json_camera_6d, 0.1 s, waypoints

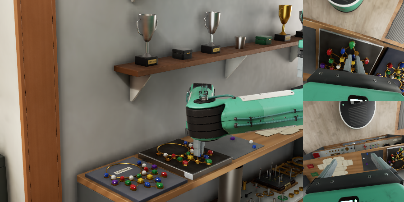R 579 -108 1737, -2 96 27, -71 18 -68, 110. L 164 176 1639, -3 96 28, -64 20 -74, 12. Camera 671, 2 -96 -27
{"right": {"position": [0.579, -0.108, 1.737], "rotation": [0.705, 0.206, -0.678, -0.708, 0.179, -0.683], "gripper": 0.110}, "left": {"position": [0.164, 0.176, 1.639], "rotation": [0.771, 0.196, -0.606, -0.637, 0.199, -0.745], "gripper": 0.012}}

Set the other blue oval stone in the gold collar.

{"right": {"position": [0.580, -0.108, 1.738], "rotation": [0.706, 0.207, -0.678, -0.708, 0.179, -0.683], "gripper": 0.110}, "left": {"position": [0.160, 0.180, 1.630], "rotation": [0.728, 0.208, -0.653, -0.685, 0.184, -0.705], "gripper": 0.000}}
